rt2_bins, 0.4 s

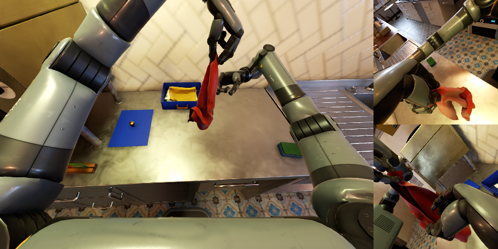R 529 -148 1170, -93 35 -14, 35 94 -3, 30, tips 17 24 124, 26 70 125, 6 70 124, -13 40 67. L 493 -85 1298, -8 21 -97, 28 94 18, 0, tips 13 -39 124, 24 -49 124, 6 -49 125, -14 -43 56. Base. Head 0 52. Camera 126 0 1466, 62 0 -78, 0 -100 0

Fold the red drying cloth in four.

0 121 133 134 128 128 128 174 128 128 128 128 128 128 128 128 128 128 128 128 128 128 128 128 128 128 255 128 128 128 128 128 128 128 128 128 128 128 128 128 128 128 128 128
